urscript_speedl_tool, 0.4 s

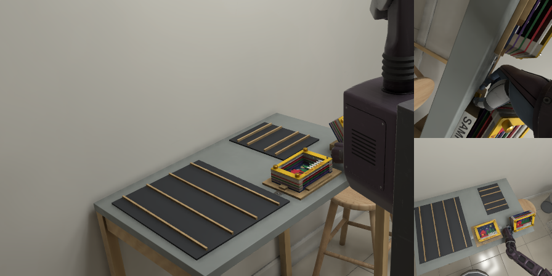R 355 823 1533, 33 38 86, -94 8 33, 10, tips 13 23 105, 13 56 106, 5 36 63, -8 34 56, -18 33 50. Base. Camera 834, -5 42 91, 99 11 0

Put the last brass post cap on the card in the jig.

speedl(in_tool([-0.002, 0.002, 0.008, 0.27, -0.01, 0.12]), a=5)
rq_move(222)
set_thumb([0.000, 0.000, 0.000])
set_index([0.000, 0.000, 0.000])
set_middle([0.000, 0.000, 0.000])
set_ring([0.000, 0.000, 0.000])
set_little([0.000, 0.000, 0.000])
set_base([0.000, 0.000, 0.000])
